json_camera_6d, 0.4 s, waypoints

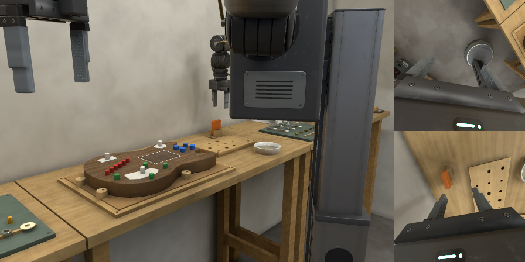R 113 -124 1643, 1 97 25, 70 17 -69, 60. L -185 -70 455, 1 97 24, 23 -24 94, 110. Base. Camera 443, -1 -97 -24
{"right": {"position": [0.113, -0.124, 1.643], "rotation": [0.712, -0.179, 0.679, 0.702, 0.169, -0.691], "gripper": 0.060}, "left": {"position": [-0.185, -0.070, 0.455], "rotation": [-0.972, -0.046, 0.229, 0.233, -0.237, 0.943], "gripper": 0.110}, "base": [0.000, 0.000, 0.000]}

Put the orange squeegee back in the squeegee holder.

{"right": {"position": [0.117, -0.124, 1.629], "rotation": [0.712, -0.177, 0.679, 0.702, 0.164, -0.694], "gripper": 0.060}, "left": {"position": [-0.187, -0.070, 0.456], "rotation": [-0.972, -0.045, 0.229, 0.233, -0.236, 0.943], "gripper": 0.110}, "base": [0.000, 0.000, 0.000]}
